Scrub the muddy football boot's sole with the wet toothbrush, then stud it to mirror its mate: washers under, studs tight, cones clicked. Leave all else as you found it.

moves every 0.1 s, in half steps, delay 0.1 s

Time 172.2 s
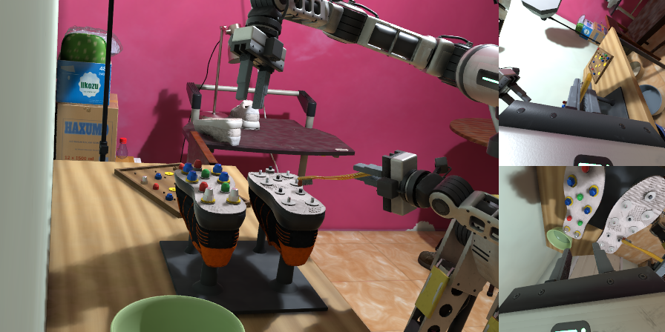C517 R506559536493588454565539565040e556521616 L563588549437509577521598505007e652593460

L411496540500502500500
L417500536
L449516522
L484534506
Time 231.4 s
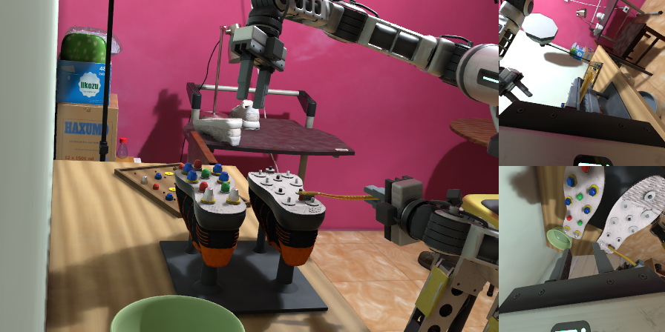C517 R506559536493588454565539565040e556520616 L565593528461506592517599501008e659595464

L490500498
L545502502
L572502505
L572498505
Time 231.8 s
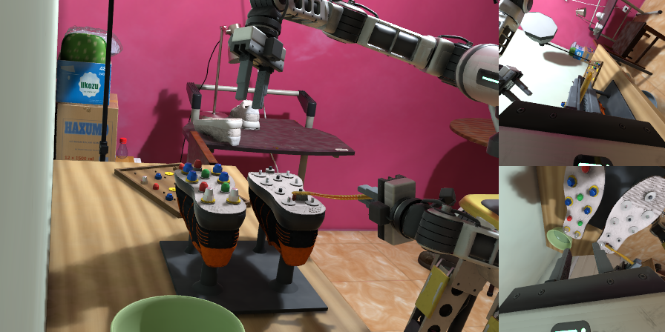C517 R505559536493588454565539565040e556520616 L565593528461507592517598500008e656596464

L546476505
L512458503502500496500
L467464505500490500500
L432484510499478502500
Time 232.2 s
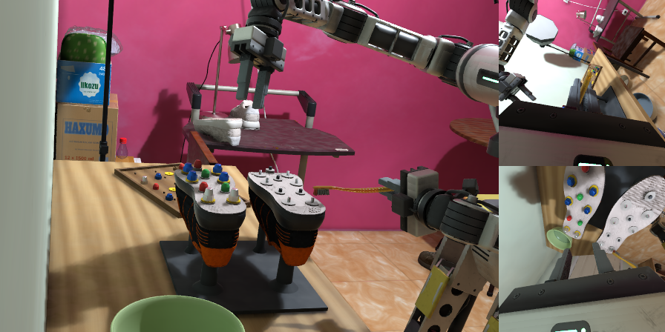C517 R506559536493588454565539565040e556520616 L572588528460507591519598501007e664592461

L416496512500472500500
L419500511500474500500
L451516507500484500500
L484534502
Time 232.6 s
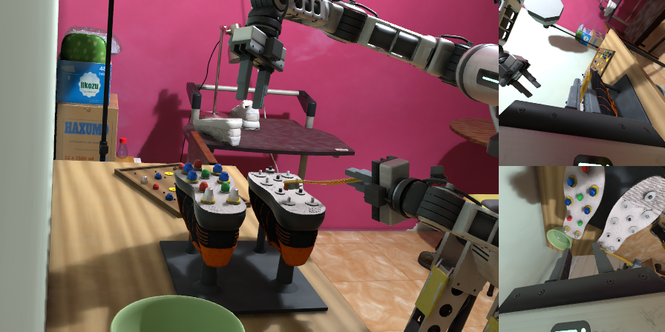C517 R505559536493588454565539565040e556520616 L555587531444507583518598504007e654595463

L501534498
L498524499
L476512494
L467508490
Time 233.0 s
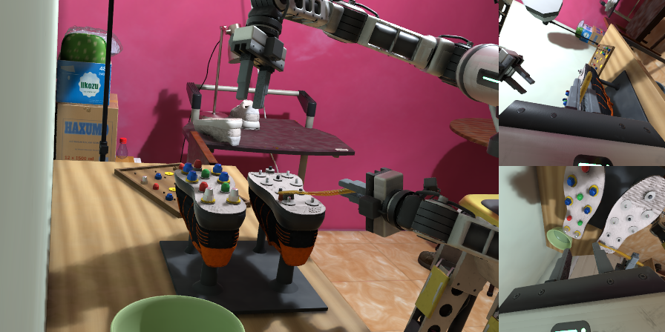C517 R506559536493588454565539565040e556520616 L554593531443507582517598504007e655598466

L506504501
L547502512
L514502504
L463504490
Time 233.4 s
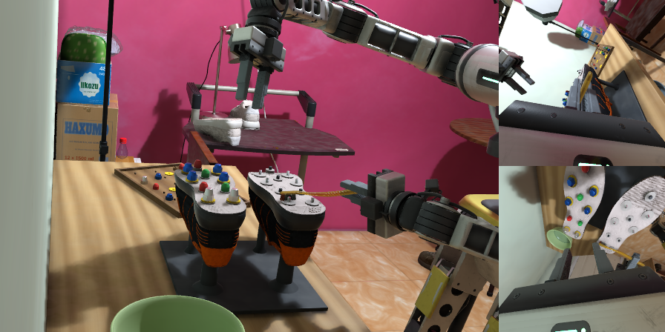C517 R506559536493588454565539565040e556520616 L556593531443507582517599504008e656598466

L490504498
L539502510
L514502504
L464502489
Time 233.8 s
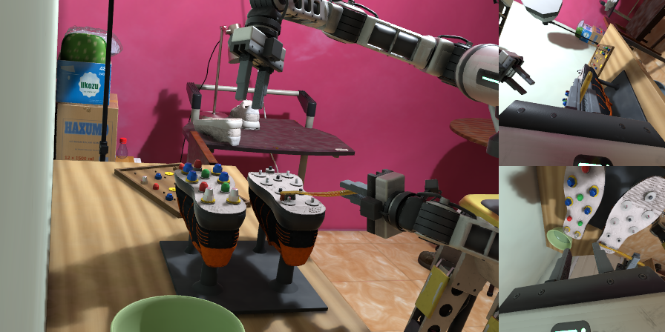C517 R506559536493588454565539565040e555521616 L556593531443507582517599504008e656598467

L488504497501500498500
L539502510
L515502505
L465502491
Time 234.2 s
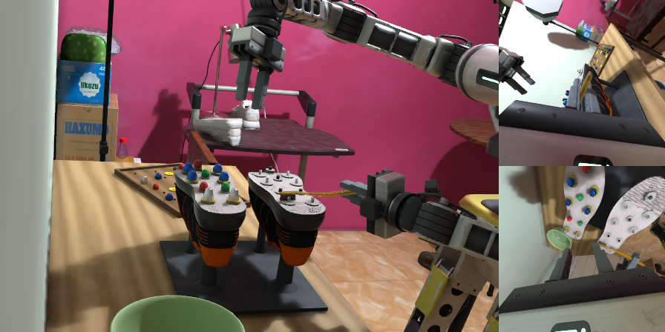C517 R506559536493588454565539565040e556521616 L556593531443506582516599504008e656598467

L488502497
L539502510
L514502504
L465502489
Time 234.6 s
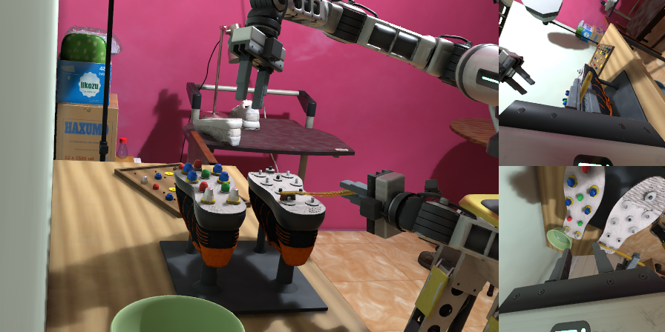C517 R506559536493588454565539565040e555521616 L556593531443506582516599504008e656598467

L490502498
L539502510
L514502504
L463502490
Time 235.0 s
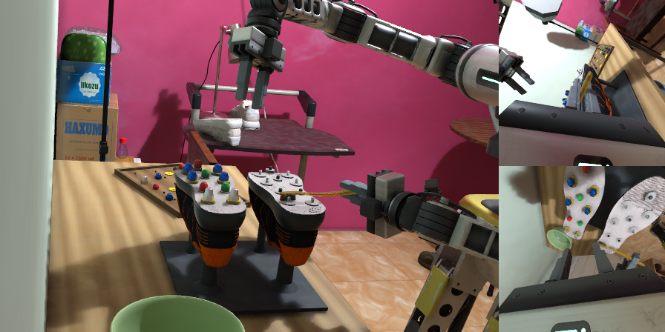C517 R506559536493588454565539565040e556521616 L556593531443507582517599503008e656598467

L486502496
L541502511
L547502512
L522502505
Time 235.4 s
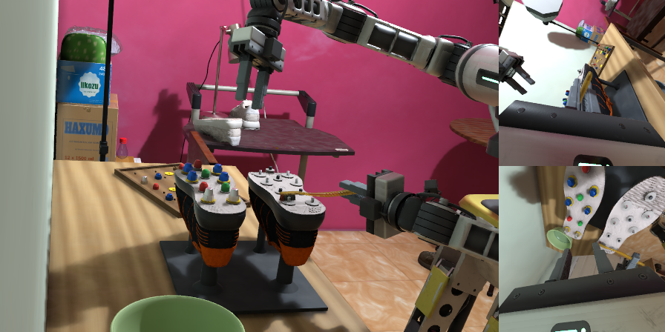C517 R506559536493588454565539565040e556521616 L556593531443506582516599504008e656598467

L504502502
hold
hold
hold
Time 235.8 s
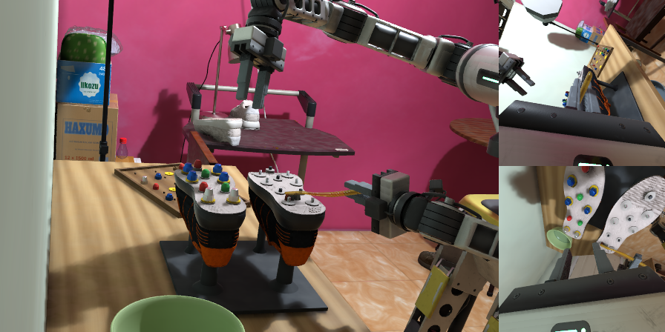C517 R506559536493588454565539565040e556520616 L557593532443506582516599504007e658598467

L468502493502502496500
L449502487
L492502499
L543502512e537490485
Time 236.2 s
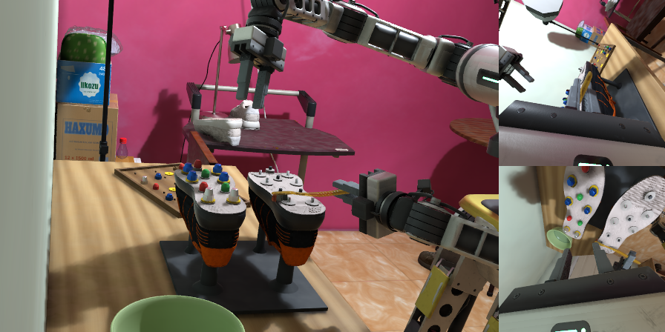C517 R505559536493588454565539565040e556520616 L551593530444507582517598504008e652598467

L515502505
L465502491
L490502498501502498500
L539502510
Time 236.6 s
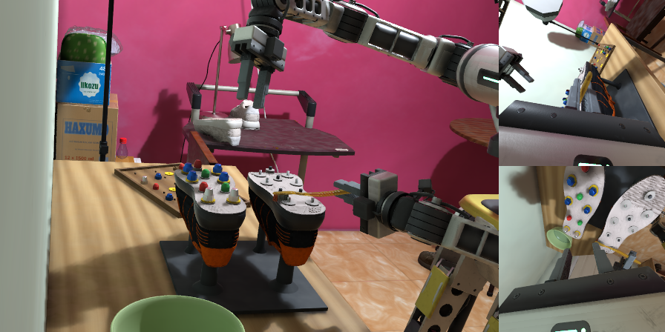C517 R505559536493588454565539565040e556520616 L551593530444507582517598504008e652598467

L514502502
L465502489502500496500
L490502498
L541502511
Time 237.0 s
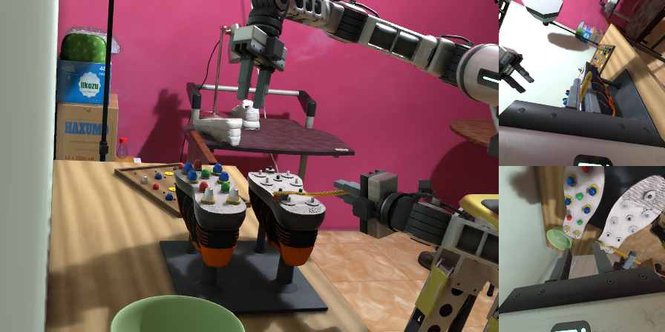C517 R505559536493588454565539565040e556520616 L551593530444506583517598504008e652598467

L515502505
L463502490
L488504497
L541502511
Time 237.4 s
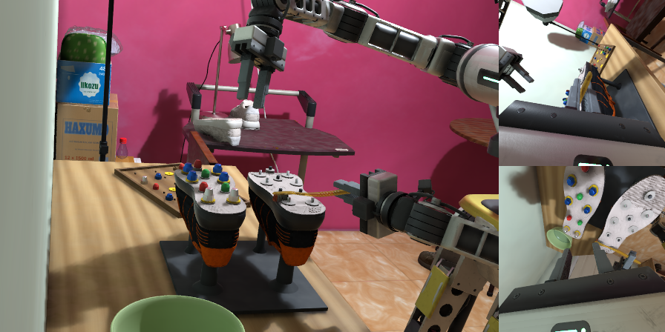C517 R505559536493588454565539565040e556520616 L551593530444506583517598504008e652598467

L515502505
L465502489
L490502498
L541502511
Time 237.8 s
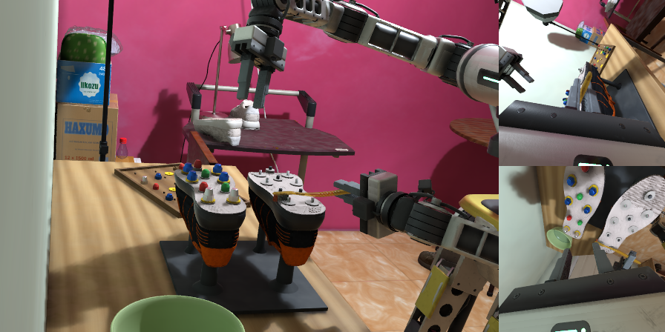C517 R505559536493588454565539565040e556520616 L551593530444506583517598504008e652598467

L515502505
L464502489
L488504497
L546498514
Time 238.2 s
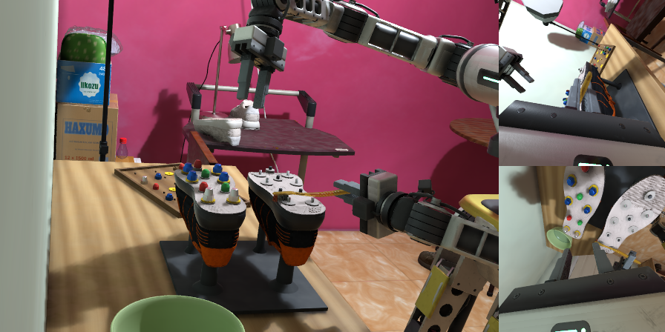C517 R505559536493588454565539565040e556520616 L551593530444506583517598504008e652598467

L555476515
L527456503
L524466491
L541484481501500498500
